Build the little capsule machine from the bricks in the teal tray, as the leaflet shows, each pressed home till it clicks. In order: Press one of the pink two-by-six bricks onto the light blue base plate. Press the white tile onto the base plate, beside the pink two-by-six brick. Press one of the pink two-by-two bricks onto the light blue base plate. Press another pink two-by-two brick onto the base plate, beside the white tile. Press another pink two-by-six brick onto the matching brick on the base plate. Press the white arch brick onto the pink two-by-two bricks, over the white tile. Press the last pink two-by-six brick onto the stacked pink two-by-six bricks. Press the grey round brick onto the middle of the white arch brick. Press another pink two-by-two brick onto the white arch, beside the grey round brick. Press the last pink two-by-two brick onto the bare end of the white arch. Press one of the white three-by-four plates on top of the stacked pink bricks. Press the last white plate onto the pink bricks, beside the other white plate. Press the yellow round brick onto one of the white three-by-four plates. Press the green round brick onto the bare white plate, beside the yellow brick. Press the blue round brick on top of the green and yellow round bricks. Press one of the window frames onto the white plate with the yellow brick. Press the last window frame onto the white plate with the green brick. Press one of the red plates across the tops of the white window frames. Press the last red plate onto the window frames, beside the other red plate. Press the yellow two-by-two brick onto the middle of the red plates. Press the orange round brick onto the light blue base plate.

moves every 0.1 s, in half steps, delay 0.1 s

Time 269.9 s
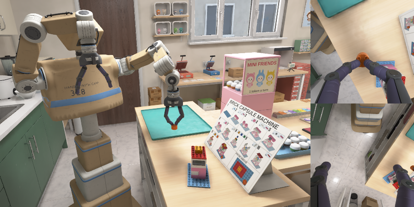C519 R432553464500600500579500561126t500426646i500574647e377490472 L519609489502600509599500485006t500511646i500488647e502524534

B508496500
B514493500
B521490500
B527488500
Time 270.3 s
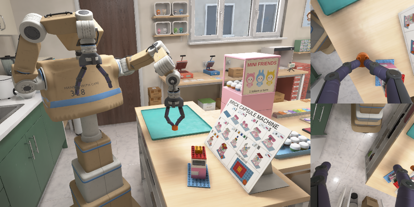C519 R433553460500600500579500561126t500426646i500574647e379490465 L520609484502600509599499485006t500511646i500488647e503524527

B532486500
B536484500
B538482500
B540481499
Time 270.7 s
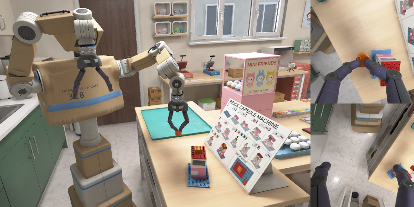C519 R437553444500600500579500561126t500426646i500574647e382490449 L524609469502600509599500485006t500511646i500488647e507524511

B541481499
B541481500
B540482500
B537483500
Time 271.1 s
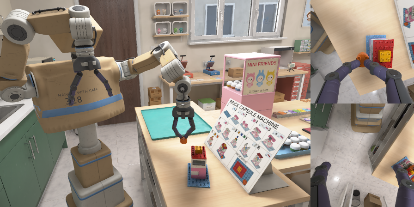C519 R440553427500600500579500561126t500426646i500574647e385490435 L527609452502600509599499485006t500511646i500488647e511524496

B533485500
B529487500
B523489499
L497496505 B517492499
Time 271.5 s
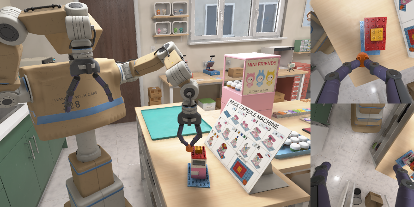C519 R444553411500600500579500561126t500426646i500574647e389490419 L531609436502600509599499485006t500511646i500488647e514524481

B511495500
hold
hold
hold
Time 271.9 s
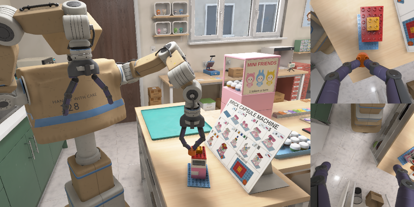C519 R445553406500600500579500561126t500426646i500574647e390490414 L532609430502600509599499484006t500511646i500488647e516523476

L496508502
L497524501
L497544501
L496560502
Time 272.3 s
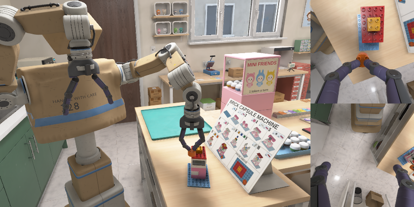C519 R445553406500600500580500561126t500426646i500574647e390490414 L532612431502600509599500484006t500511646i500488647e516525475

L495568504
L498570503t500492497i500512495
L498572503t500491496i500514494
L495570504t500489495i500516492
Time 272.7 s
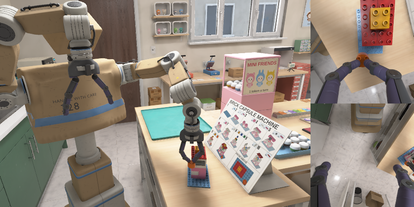C519 R445553406500600500579500561126t500426646i500574647e390490414 L532629431502600509599500485006t500511646i500488647e518537473

L496560502t500488494i500518491
L496550502t500486494i500521490
L496534502t500488494i500518491
L498518503t500492497i500512495
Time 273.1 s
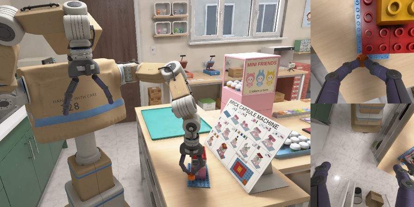C519 R445553406500600500579500561126t500426646i500574647e390490414 L532642432502600509599500485006t500511646i500489647e518545472

L498506503t500493497i500511495
hold
hold
hold
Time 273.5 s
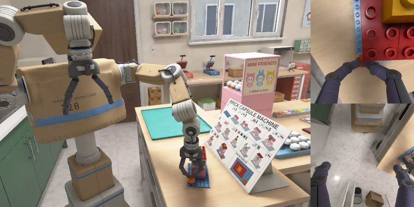C519 R445553406500600500579500561126t500426646i500574647e390490414 L532644432502600509599500485006t500511646i500489647e518546472

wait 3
L497494501
hold
L496496502
hold
L496498502
L496502502
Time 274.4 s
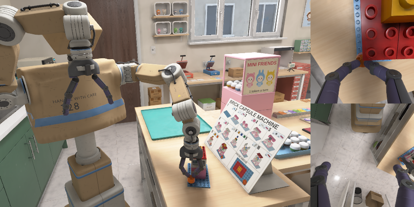C519 R445553406500600500579500561126t500426646i500574647e390490414 L532644432502600509599500485006t500511646i500489647e518546472

L496504502500502500500
L496504502e498518496
L496502502e497520501
L496502502
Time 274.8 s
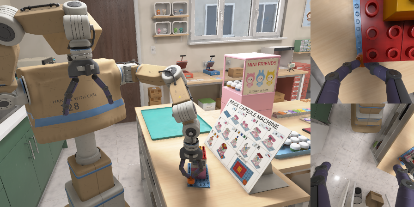C519 R445553406500600500579500561126t500426646i500574647e390490414 L532645432502600509599500484006t500511646i500489647e518548472

L497504501
L496514502
L496522502t500492497i500512495
L498520503t500490496i500514494
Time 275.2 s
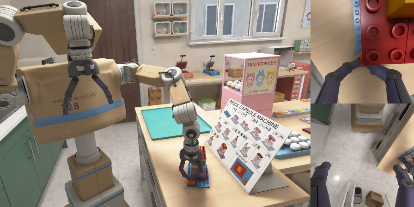C519 R445553406500600500579500561126t500426646i500574647e390490414 L532647432502600509599500484006t500511646i500489646e518550472

Lt500489495i500516493
L496514502500500500500t500488495i500519492
Lt500486494i500521491
Lt500485493i500523489
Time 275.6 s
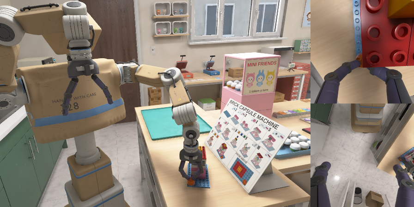C519 R445553406500600500579500561126t500426646i500574647e390490414 L532647432502600508599499484006t500511646i500488646e517550471

hold
L496512502t500490496i500517493
L496510502t500498499i500506498
L496504502t500504500i500498500
L496494502t500505501i500496501
L496478502t500506501
L493462500
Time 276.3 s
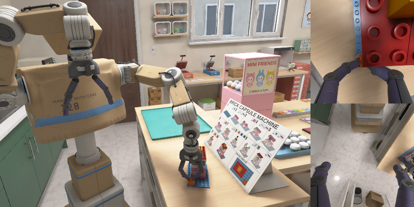C519 R445553406500600500579500561126t500426646i500574647e390490414 L532646432502600509599499484013t500515646i500485647e518549472

L475444490497500501500t500501500i500499500
L453438480494500501500t500505500i500494500
L431446466493500503500t500517500i500482500
L416458456492500504500t500521500i500478500
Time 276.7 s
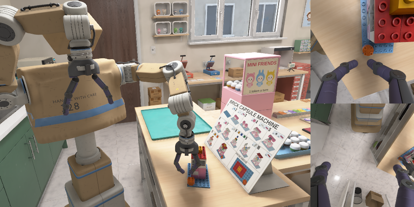C519 R445553406500600500579500561126t500426646i500574647e390490414 L525636428502600505599499484021t500520646i500482647e519543473

L422468458493500503500
L435476464494500501500
L454484478496500502500
L472490488i500499500
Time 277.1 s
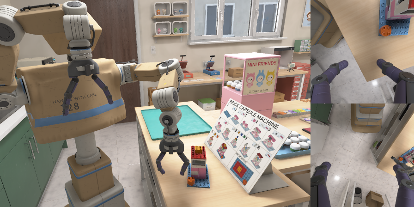C519 R445553406500600500579500561126t500426646i500574647e390490414 L510630419501600501599499484059t500538646i500462647e515540469

L486494495
hold
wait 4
L499498502
hold
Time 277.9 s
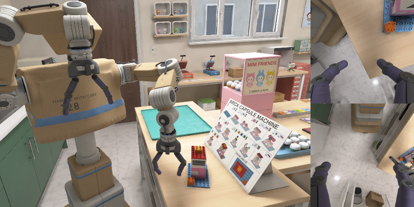C519 R445553406500600500579500561126t500426646i500574647e390490414 L508629418500600500599500484060t500539646i500462647e513540468

hold
hold
hold
hold
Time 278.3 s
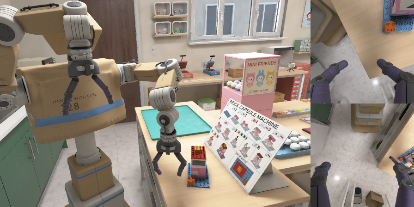C519 R445553406500600500579500561126t500426646i500574647e390490414 L508629418500600500599500484060t500539646i500462647e513540468

hold
hold
hold
hold
